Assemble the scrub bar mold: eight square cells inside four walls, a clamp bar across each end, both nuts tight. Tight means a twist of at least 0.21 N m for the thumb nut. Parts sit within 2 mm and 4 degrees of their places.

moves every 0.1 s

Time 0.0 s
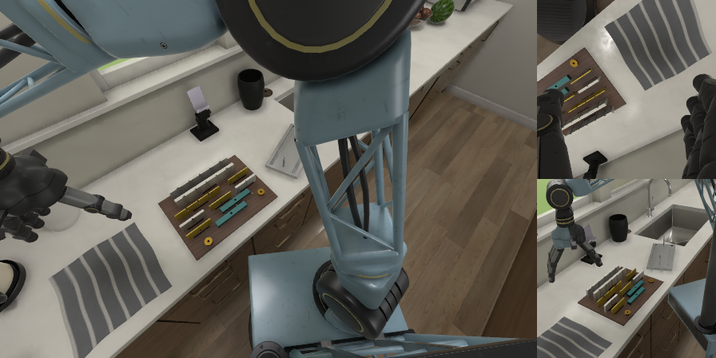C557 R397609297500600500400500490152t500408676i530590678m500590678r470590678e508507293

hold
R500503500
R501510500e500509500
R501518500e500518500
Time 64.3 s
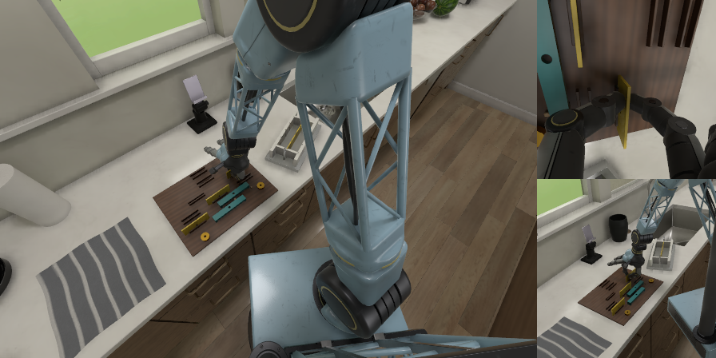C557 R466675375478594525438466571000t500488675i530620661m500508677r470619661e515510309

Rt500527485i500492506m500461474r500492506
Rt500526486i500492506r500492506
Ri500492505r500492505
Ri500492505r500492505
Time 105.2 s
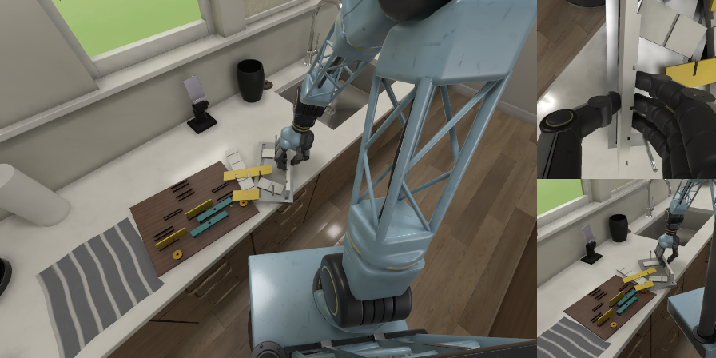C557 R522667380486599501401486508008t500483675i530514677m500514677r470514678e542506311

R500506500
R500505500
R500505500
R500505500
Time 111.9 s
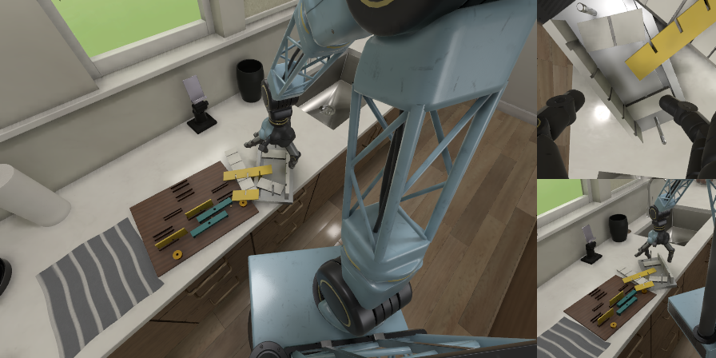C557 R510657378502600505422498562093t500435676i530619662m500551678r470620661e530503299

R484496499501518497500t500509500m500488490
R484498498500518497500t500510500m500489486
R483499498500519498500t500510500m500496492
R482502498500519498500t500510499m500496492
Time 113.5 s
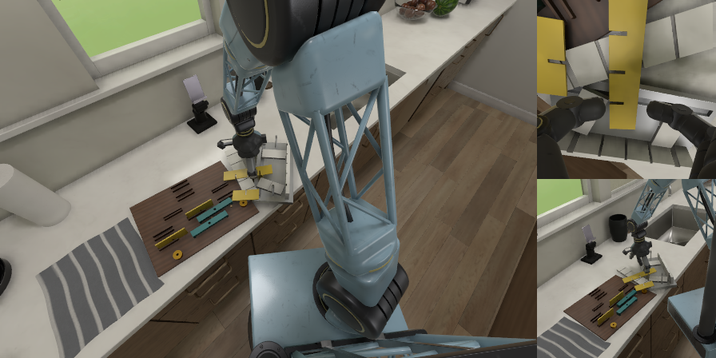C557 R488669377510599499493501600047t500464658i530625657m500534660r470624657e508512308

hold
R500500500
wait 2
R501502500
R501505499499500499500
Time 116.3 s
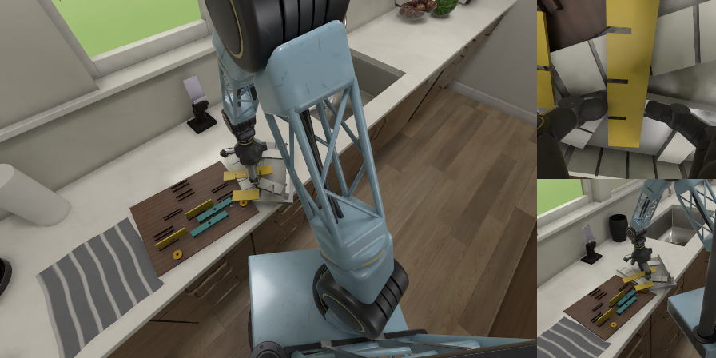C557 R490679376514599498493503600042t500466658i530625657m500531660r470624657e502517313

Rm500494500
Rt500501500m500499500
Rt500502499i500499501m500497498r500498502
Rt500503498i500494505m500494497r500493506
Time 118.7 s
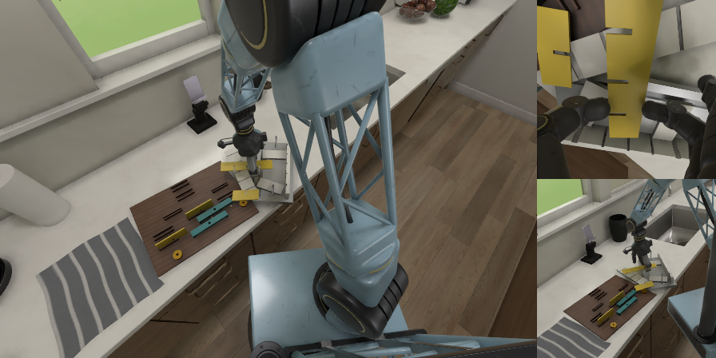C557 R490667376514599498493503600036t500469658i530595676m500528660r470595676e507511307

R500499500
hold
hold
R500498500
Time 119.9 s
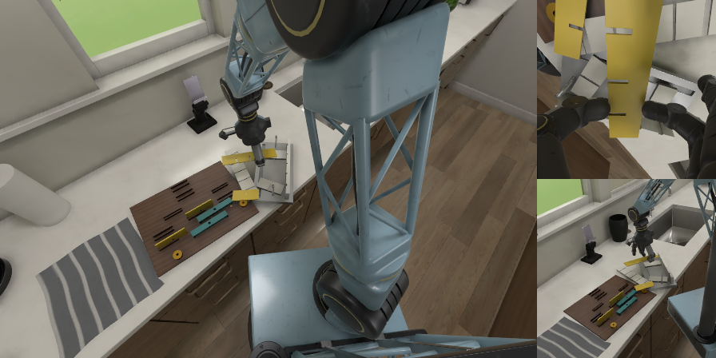C557 R494653377514599501477502597036t500469658i530595676m500528660r470595676e516506299

R514493505501484500500
R516497506501482501500
R516499506501481501500
R517500505501481501500
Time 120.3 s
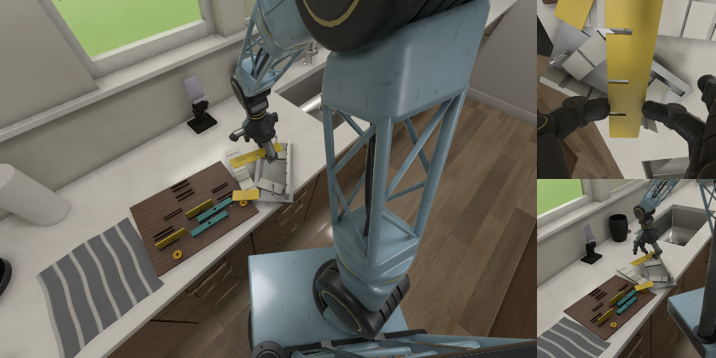C557 R500652380512599505452501588036t500469658i530595676m500528660r470595676e521504298

R516500506501481500500
R517500506501481500500
R517499506501481501500
R517499506501481501500
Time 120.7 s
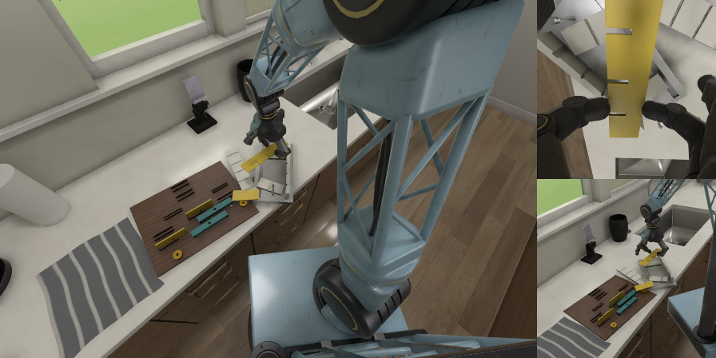C557 R506652382509599510430499572036t500469658i530595676m500528660r470595676e526503297

R516499506501480501500
R516500506501480501500
R517500506502481501500
R517500506502481501500
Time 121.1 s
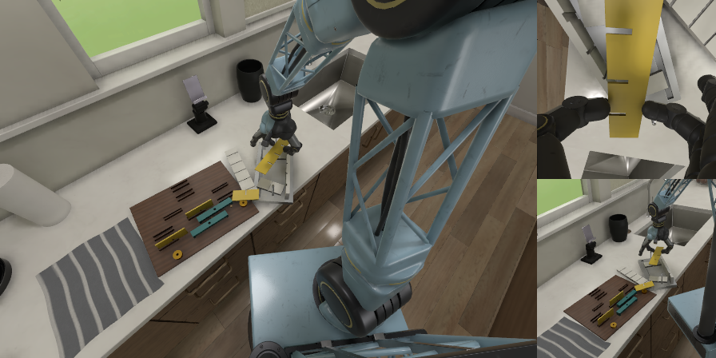C557 R513652384504599513413497550036t500469658i530595676m500528660r470595676e531502296

R517500506501481500500
R516501506501482500500
R516503506501483501500
R514507505501484501500
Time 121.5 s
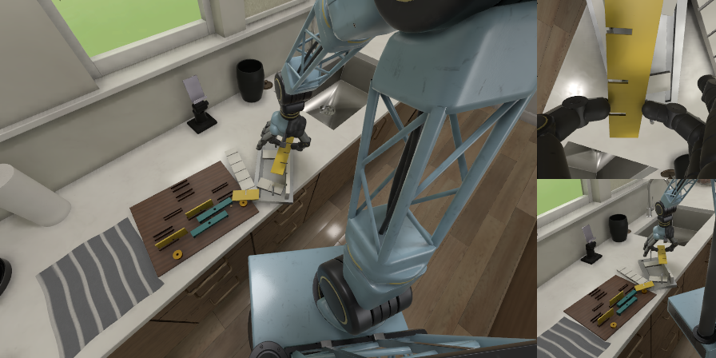C557 R519653387500599515403496526036t500469658i530595676m500528660r470595676e536502297

R513511505501485501500
R510515504500487500500
R510516504501489500500
R506521502501493500500
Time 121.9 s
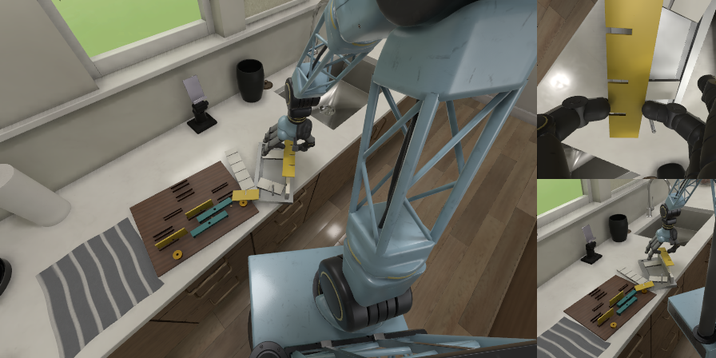C557 R524659388497599516400495508036t500469658i530595676m500528660r470595676e538503302

R503523501
R500518500
R500510500
hold
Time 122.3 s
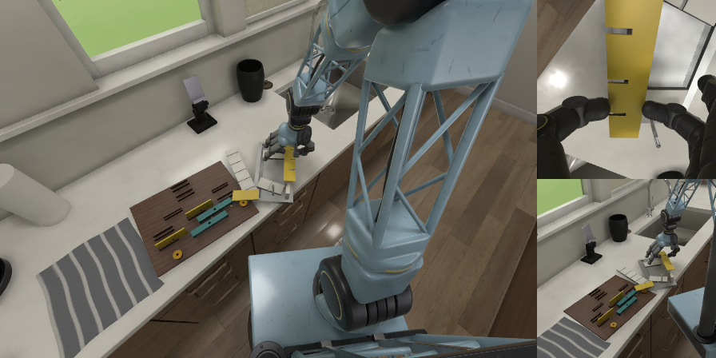C557 R524666388497599516400495507036t500469658i530595676m500528660r470595676e537505308

R500501500
hold
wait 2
R500501500
R500503499499500501500
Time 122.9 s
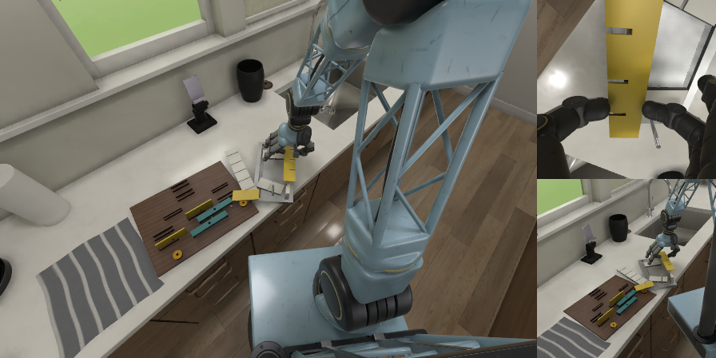C557 R524666388497599516400495507036t500469658i530595676m500528660r470595676e537505308

R500505499
R501506499
R500506499
R500506499
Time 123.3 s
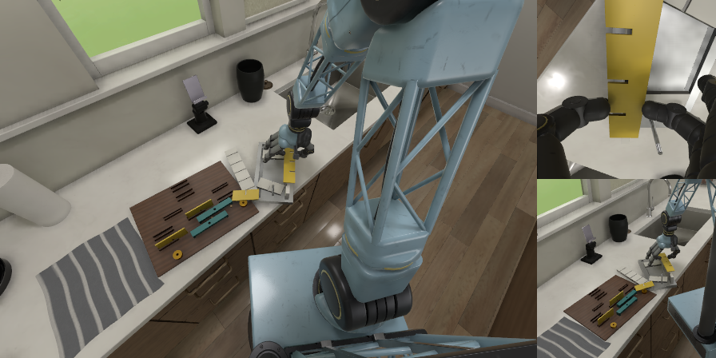C557 R524668388496599515400495507036t500469658i530595676m500528660r470595676e538506310

R500506500
R500506500
R500505500
hold
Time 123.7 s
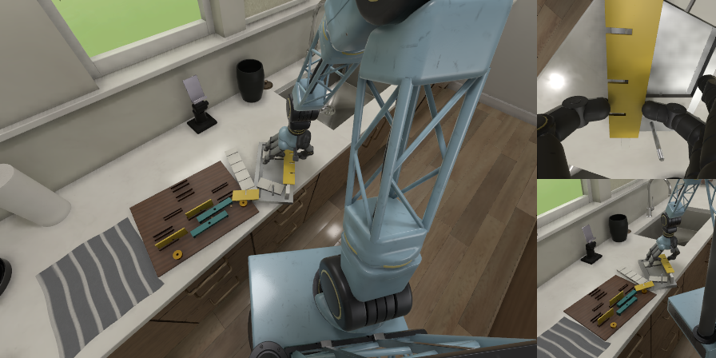C557 R524670388496599515400495507036t500469658i530595676m500528660r470595676e537507312

R500499500
R500499500
hold
hold
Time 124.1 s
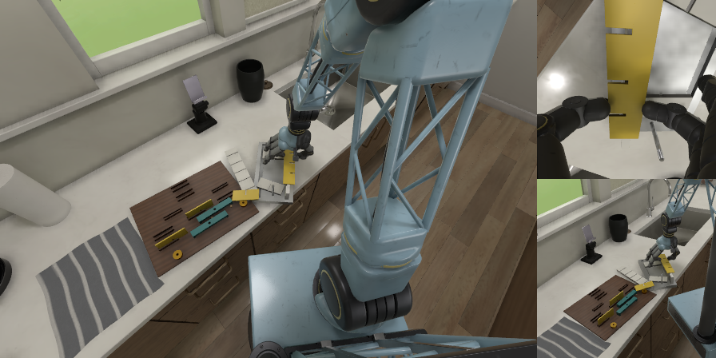C557 R524670388496599515400495507036t500469658i530595676m500528660r470595676e537507312

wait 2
Rt500503499m500495498
Rt500501500m500498500
Rt500499500m500501500
hold
Rt500498500m500502500
Rt500497500i500510495m500504500r500510495
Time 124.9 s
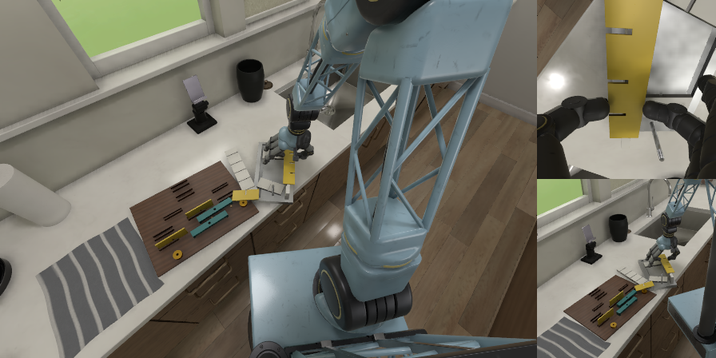C557 R524670388496599515400495507038t500468658i530595676m500529660r470595676e537507312

Rt500496500i500517491m500504500r500519489
Ri500523486r500520488
Ri500519487m500502500r500519487
hold
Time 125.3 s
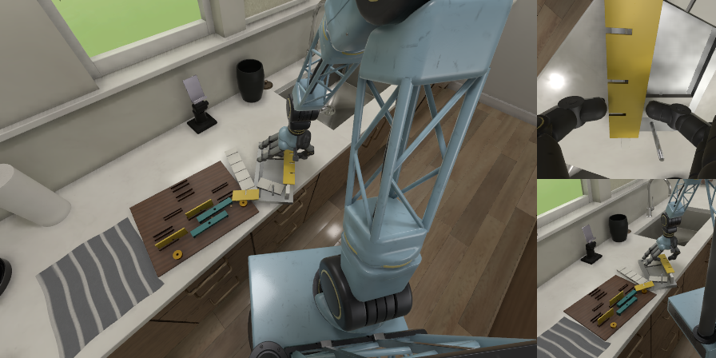C557 R524670388496599515400495507045t500465658i530619662m500533660r470618662e537507312

Ri500507494r500509493
Ri500504496
Ri500503497
Ri500503497
Ri500505496
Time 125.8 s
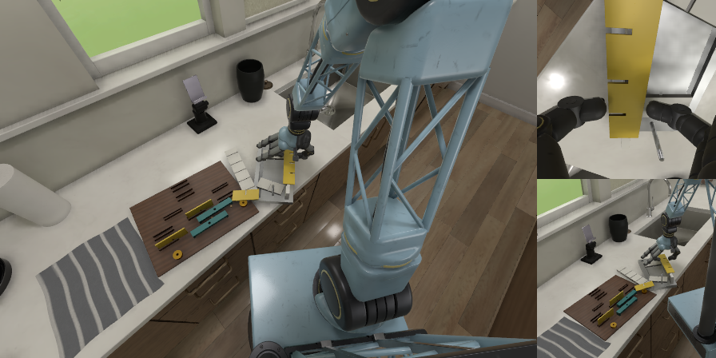C557 R524670388496599515400495507045t500465658i530621660m500533660r470624658e537507312

hold
Ri500503497
R500498500
R500492500
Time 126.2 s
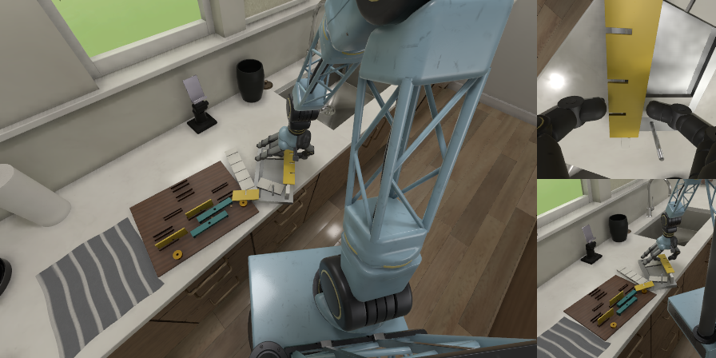C557 R524670388496599515400495507045t500465658i530625657m500533660r470624658e537507312

R500484500
R500474499
R500469500
R500473500
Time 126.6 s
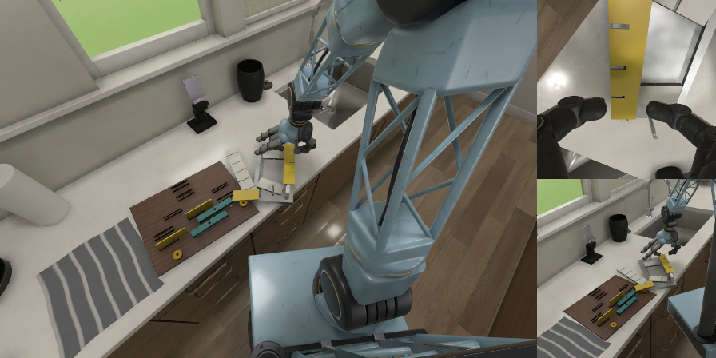C557 R524660388496599515400495507045t500465658i530625657m500533660r470624658e539504304

R500482500
hold
R500498500
hold
hold
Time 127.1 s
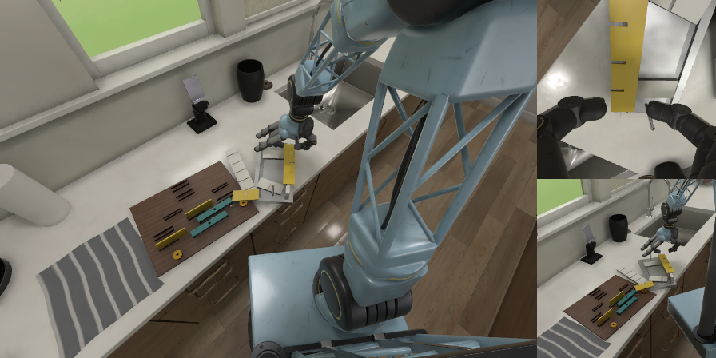C557 R524656388496599515400495507045t500465658i530625657m500533660r470624658e540502301

hold
Rt500496505i500497503m500504504r500498502
Rt500485514i500488510m500518514r500489509
Rt500461520i500476517m500539519r500478516
Rt500452515i500471518m500549513r500472517
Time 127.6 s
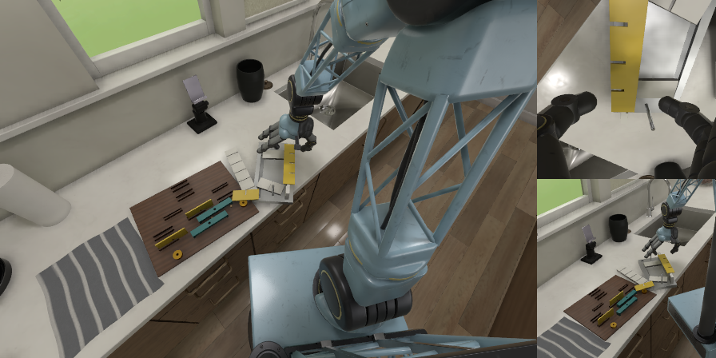C557 R524656388496599515400495507095t500442675i530610669m500560677r470610668e540502301

Rt500458506i500476513m500534506r500479512
Rm500516500r500485507
Rt500489497m500508499
hold
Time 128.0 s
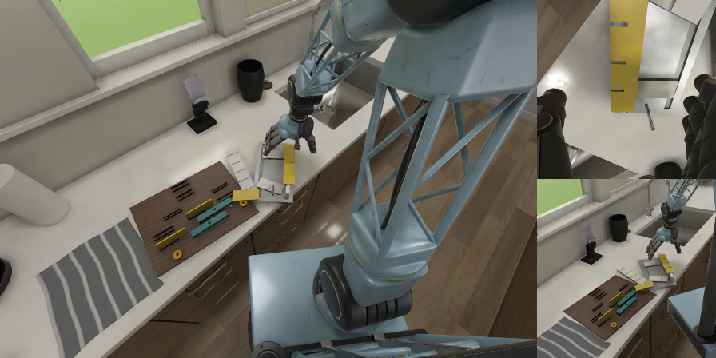C557 R524656388496599515400495507152t500409677i530591678m500588679r470592678e540502301

Ri500498500m500502499r500498500
R501500500500501500500t500502499i500495500m500495499r500495500
R501499500500502500500t500506500i500492500m500491500r500492500
R501498500499507500500t500509500i500491500m500490500r500490500
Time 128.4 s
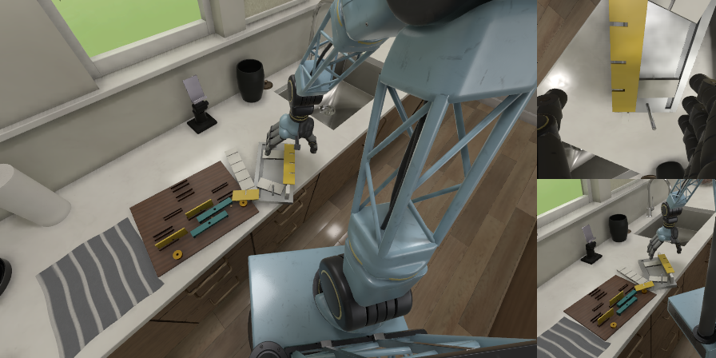C557 R524656388496599515401495509147t500413676i530584679m500583678r470584678e539502301

R501497499498514500500t500511500i500490500m500490500r500490500
R502497499497521500500t500509500i500490500m500490500r500490500
R503496499496525500500t500508499i500489499m500489499r500490499
R503495498496528501500t500507499i500490499m500489499r500489499
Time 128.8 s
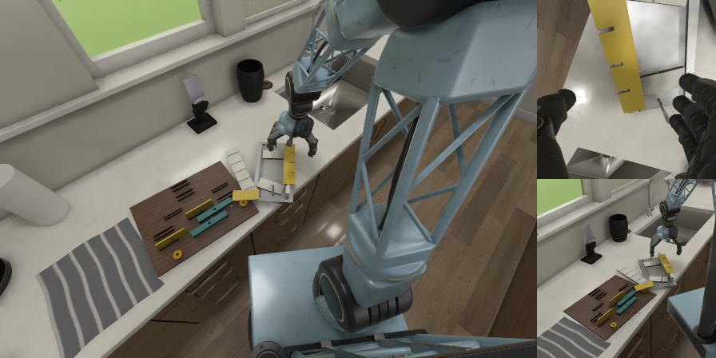C557 R525655387500599511408495539123t500424676i530571678m500569678r470571678e537502300

R503494498496529501500t500506500i500490500m500489500r500489500
R503494498495529500500t500507500i500490500m500490500r500489500
R504495499495529500500t500508500i500489500m500489500r500489500
R504496499495529500500t500509500i500488500m500488500r500488500
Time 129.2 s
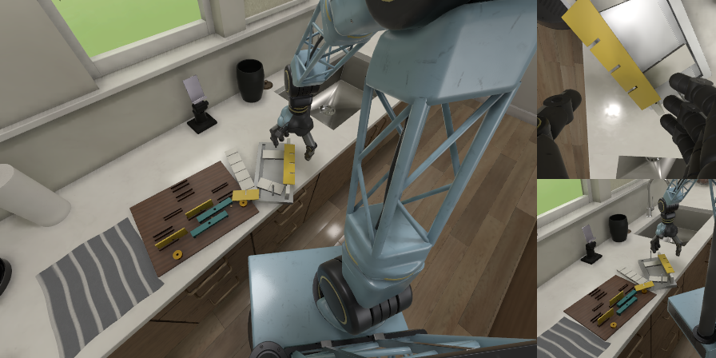C557 R526653386503600505432498573103t500431676i530559678m500557678r470558678e535503301

R504495498496529501500t500510500i500488500m500488500r500488500
R503494499496529501500t500510499i500488500m500488500r500488500
R504494499496529500500t500510500i500488500m500488500r500488500
R504495498495529500500t500510500i500488500m500488500r500488500
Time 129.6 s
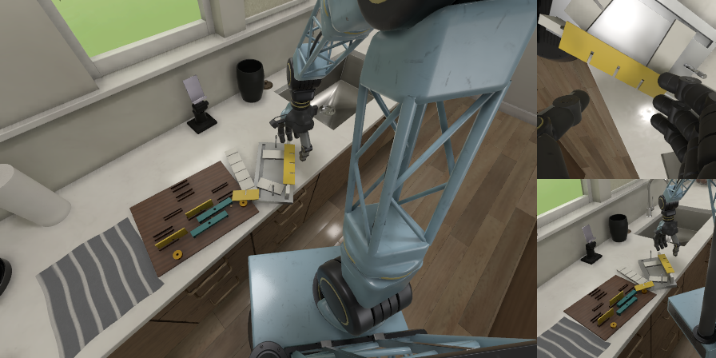C557 R528650386502600498467503594078t500441676i530545678m500543678r470544678e534503302

R504496498495528501500t500510500i500488500m500488500r500488500
R504496499495528502500t500510500i500488500m500488500r500488500
R505497499494528503500t500511500i500488500m500488500r500488500
R506498499494528504500t500512500i500488500m500488500r500488500e498503508
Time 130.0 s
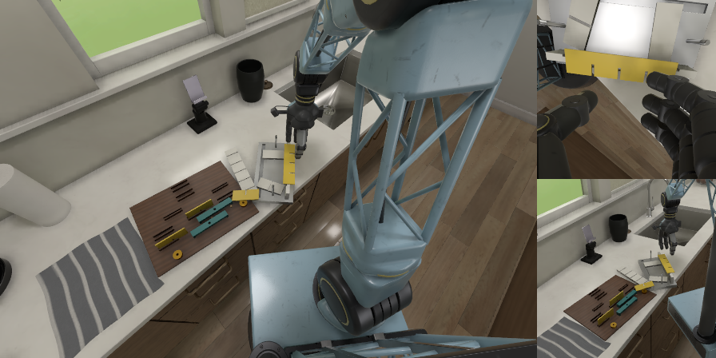C557 R529649385497599490507510599053t500453676i530531678m500529678r470530678e533504304

R507499498493528505500t500512500i500490500m500495500r500495500e499503508
R506499498493528506500t500512500i500495500m500495500r500495500
R507500499493527507500t500512500i500497500r500497500
R508501499493527508500t500512500m500498500
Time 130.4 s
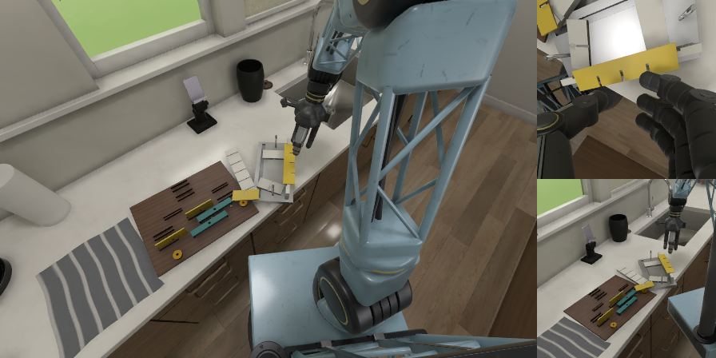C557 R532649384484597485543521588034t500466676i530524678m500523678r470524678e534505307

R508501498493527508500t500502500r500499500
R508501498493528508500t500503499i500497500m500498500r500497500
R508501497493528508500t500502500i500499500m500499500r500499500
R508501497493527508500t500505500m500500501
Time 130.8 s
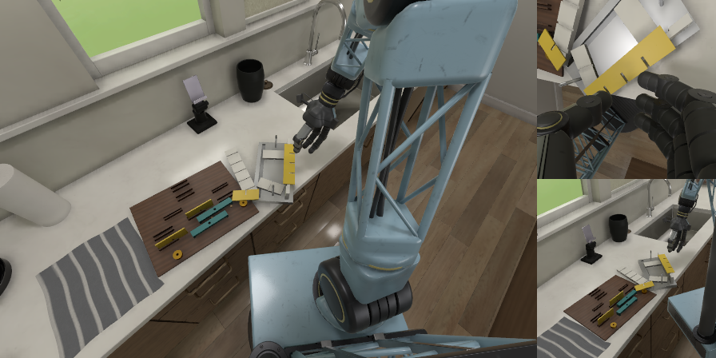C557 R534649383467593486570535562028t500470676i530522678m500522678r470522678e537506310

R507501497493527508500t500505500m500501500
R507501497493527508500t500501500
R508502498493527508500t500503499i500499500m500498499r500498500
R508503497494526510500t500502500i500501500m500501500r500501500
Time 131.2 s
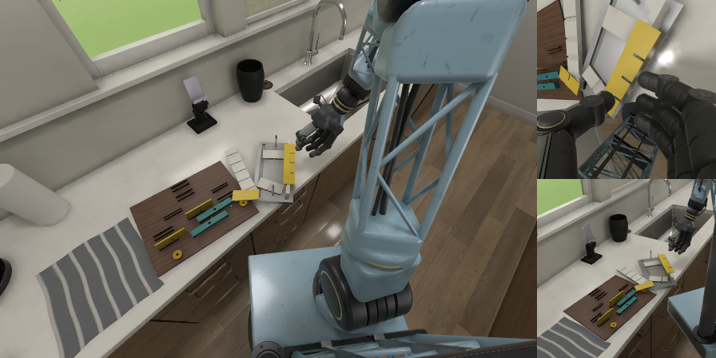C557 R537650382452588492583548529025t500473676i530522678m500522678r470522678e541506312

R507506497494523511500m500501500
R505510497494520514500i500501500m500501500r500501500
R505514499495517516500
R504518499496513519500e515519537
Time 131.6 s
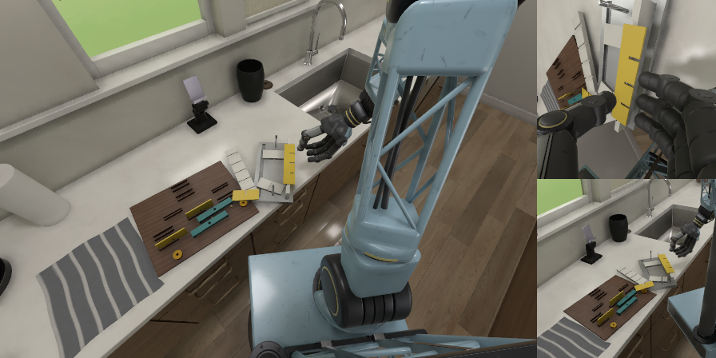C557 R538654382435576502576565502025t500475676i530523678m500523678r470523678e546509318

R503521499497509520500e518526546
R501525499498506521500e523532552
R500526499500503522500
R500526499501501521500
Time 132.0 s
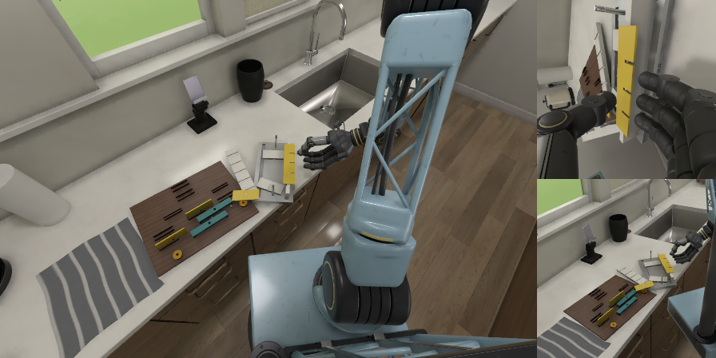C557 R538663381416554506554584496025t500475676i530523678m500523678r470523678e555521338

R497525500501501516500
R494522500501500511500
R493515500
R496508500
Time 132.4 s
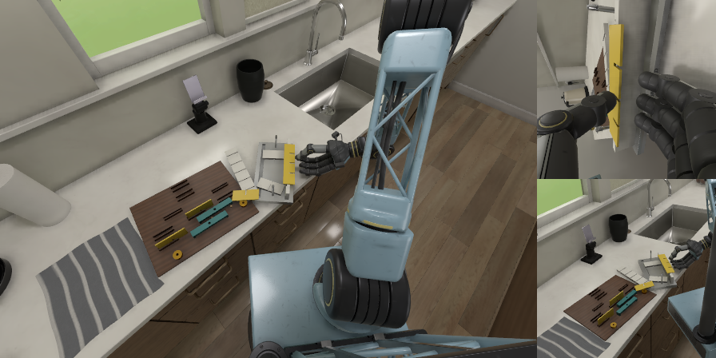C557 R536670381409542506542591497025t500475676i530523678m500523678r470523678e563534351

R498503500
hold
R500500500
hold
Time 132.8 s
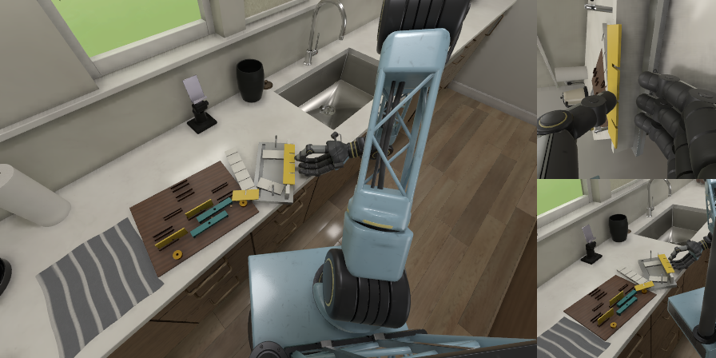C557 R536671381410542506542591497025t500475676i530523678m500523678r470523678e563535351

hold
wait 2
R497499500
R495499500
R494499499
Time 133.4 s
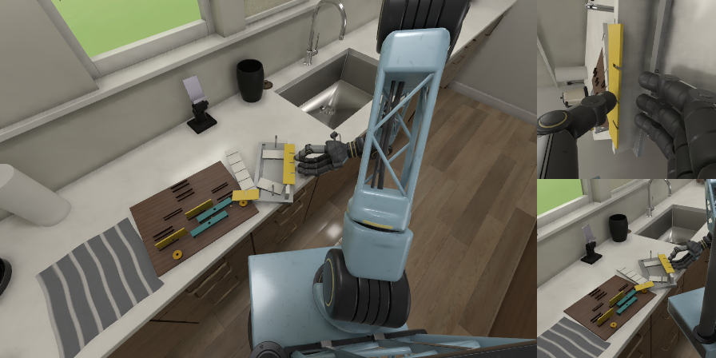C557 R535671381410542506542591497025t500475676i530523678m500523678r470523678e562534351

R494499499
R494498500
R494499500
R494500500
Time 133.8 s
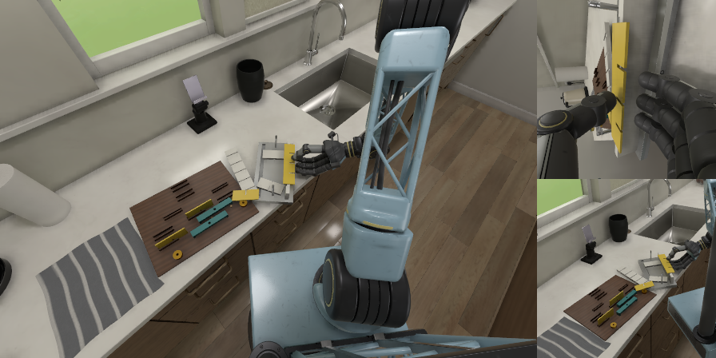C557 R532670381410542506542591497025t500475676i530523678m500523678r470523678e561533351

R494500500
R494500501
R494500500
R494500500
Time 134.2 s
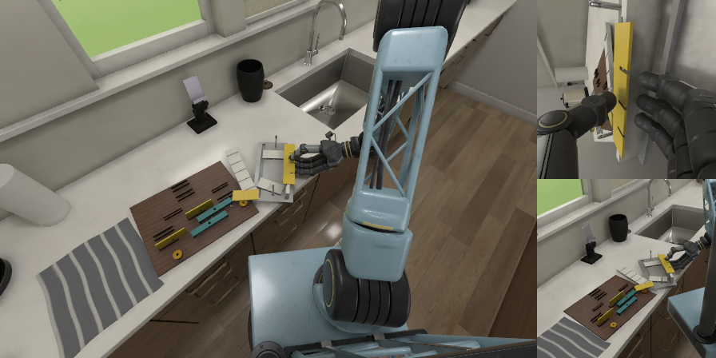C557 R530670382410542506542591497025t500475676i530523678m500523678r470523678e560533351

R493500500
R494500500
R496500500
hold
